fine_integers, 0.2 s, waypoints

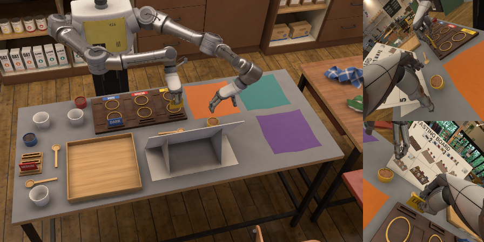R 564 285 956, 6 0 -100, 100 -1 6, 1, tips 17 41 134, 26 59 136, 7 59 135, -11 46 60. L 665 494 973, 0 0 -100, 1 100 0, 104, tips 9 10 133, 25 -112 135, 6 -113 135, -11 -113 131. Base. Camera 1811 -68 2231, -64 20 -74, 26 97 3
56405,28512,95574,22071,21797,607,132,1701,4108,13389,2599,5850,13588,681,5870,13480,-1073,4633,6004,66472,49373,97331,84,31412,-6,10370,877,992,13309,2489,-11246,13485,650,-11256,13531,-1135,-11318,13131,0,0,0

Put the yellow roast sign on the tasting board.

56375,28500,94558,22067,21796,602,0,1503,5412,12976,2435,5166,13345,676,5342,13281,-1069,4589,6018,66477,49343,97353,84,31411,-11,10370,877,990,13309,2492,-11246,13485,654,-11256,13531,-1135,-11319,13131,4,20,4
